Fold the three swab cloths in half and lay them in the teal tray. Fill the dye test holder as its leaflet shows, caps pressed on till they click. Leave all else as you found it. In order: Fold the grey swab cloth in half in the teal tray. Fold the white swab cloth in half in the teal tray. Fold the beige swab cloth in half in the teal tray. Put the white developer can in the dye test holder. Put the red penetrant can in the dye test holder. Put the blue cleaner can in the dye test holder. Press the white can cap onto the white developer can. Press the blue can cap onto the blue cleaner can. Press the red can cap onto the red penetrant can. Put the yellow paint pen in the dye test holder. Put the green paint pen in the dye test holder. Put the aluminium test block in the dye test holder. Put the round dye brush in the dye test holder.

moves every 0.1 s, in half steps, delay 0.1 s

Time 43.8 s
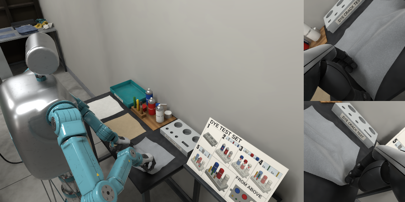C535 R487746444502600501579498561000t509545623i521544624m504558624e452676360 L453756481493600495420492441059t515490625i521415625m504416625e387701524

Li500495500
hold
Li501500500
Li501502500
Lm499498500
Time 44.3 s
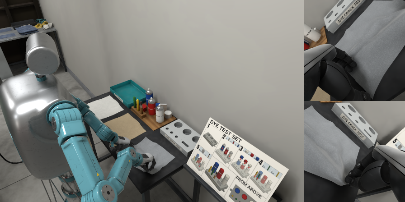C535 R487746444502600501579498561000t509545623i521544624m504558624e452676360 L453755481493600495420492441061t515490625i521414625m504414625e387701524

Li500504500
hold
Li500503500m500499500
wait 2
Lm500499500
L499502502m500500501
L501504507m500501500
L505504513499500502500
L506504516
L507504519
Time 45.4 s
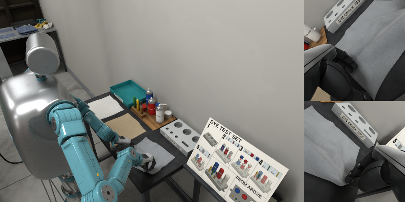C535 R487746444502600501579498561000t509545623i521544624m504558624e452676360 L454756483493600495419491441058t515490625i522417625m504417625e387701525

L505504518i499498500
L505504518m500498501
L506504520i499497500
L507502519i499496500m500497501
L503496512503498497500
